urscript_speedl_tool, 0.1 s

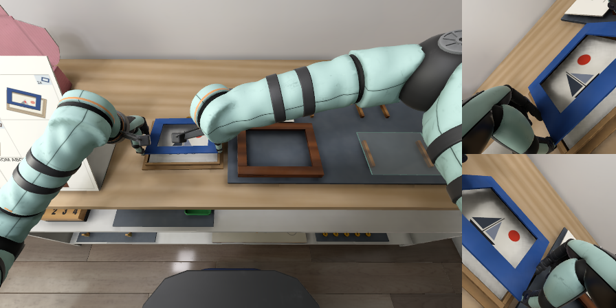R -27 441 293, 3 99 -14, -1 14 99, 17, tips 12 19 104, 13 60 106, 5 36 62. L -215 445 287, 2 99 -13, 2 -13 -99, 16, tips 11 -20 104, 12 -60 105, 5 -36 61. Base. Head 0 46. Camera 1255, 0 86 51, 100 0 0

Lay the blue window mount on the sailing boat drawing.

speedl(in_tool([-0.001, 0.005, 0.005, 0.05, 0.03, 0.00]), a=5) # right
rq_move(206) # right
set_thumb([0.000, 0.000, 0.000]) # right
set_index([0.010, -0.007, -0.005]) # right
set_middle([0.000, 0.000, 0.000]) # right
speedl(in_tool([-0.001, -0.003, 0.006, 0.00, 0.00, 0.00]), a=5) # left
rq_move(206) # left
set_thumb([0.000, 0.000, 0.000]) # left
set_index([0.000, 0.000, 0.000]) # left
set_middle([0.000, 0.000, 0.000]) # left
set_base([0.000, 0.000, 0.00])
set_head([0.00, 0.00])
